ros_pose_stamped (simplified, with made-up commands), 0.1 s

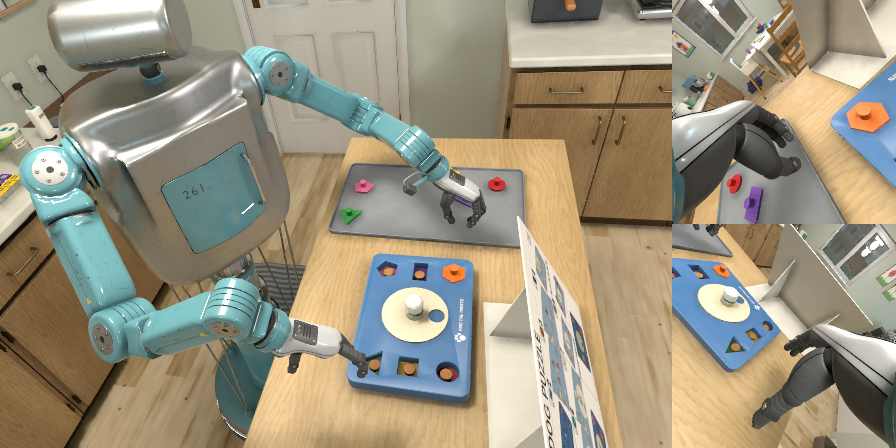R 542 -74 162, 0 0 -100, 70 71 0, 96, tips 15 -12 123, 21 106 124, 4 106 125. L 448 420 89, 1 1 -100, -83 -55 -1, 26, tips 15 -26 124, 24 -67 126, 7 -67 126. Base. Camera 931 -263 883, -60 41 -68, 66 74 -14
right_pose: {position: {x: 0.5421, y: -0.0735, z: 0.1622}, orientation: {x: -0.379, y: -0.925, z: 0.000, w: 0.001}}
right_gripper: {position: 0.0960}
right_thumb: {thumb_x: 0.0151, thumb_y: -0.0120, thumb_z: 0.1231}
right_index: {index_x: 0.0212, index_y: 0.1056, index_z: 0.1242}
right_middle: {middle_x: 0.0040, middle_y: 0.1063, middle_z: 0.1253}
left_pose: {position: {x: 0.4482, y: 0.4199, z: 0.0892}, orientation: {x: -0.881, y: 0.473, z: -0.002, w: 0.006}}
left_gripper: {position: 0.0258}
left_thumb: {thumb_x: 0.0153, thumb_y: -0.0262, thumb_z: 0.1243}
left_index: {index_x: 0.0240, index_y: -0.0670, index_z: 0.1257}
left_middle: {middle_x: 0.0067, middle_y: -0.0671, middle_z: 0.1257}
base: {forward: 0.0000, left: 0.0000, turn_left: 0.000}

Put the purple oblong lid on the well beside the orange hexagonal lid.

right_pose: {position: {x: 0.5421, y: -0.0737, z: 0.1620}, orientation: {x: -0.379, y: -0.925, z: 0.001, w: 0.000}}
right_thumb: {thumb_x: 0.0150, thumb_y: -0.0120, thumb_z: 0.1231}
left_pose: {position: {x: 0.4209, y: 0.4649, z: 0.0909}, orientation: {x: -0.897, y: 0.442, z: -0.002, w: 0.005}}
left_gripper: {position: 0.0250}
left_thumb: {thumb_x: 0.0153, thumb_y: -0.0270, thumb_z: 0.1244}
left_index: {index_x: 0.0239, index_y: -0.0670, index_z: 0.1257}
base: {forward: -0.0001, left: 0.0001, turn_left: 0.000}
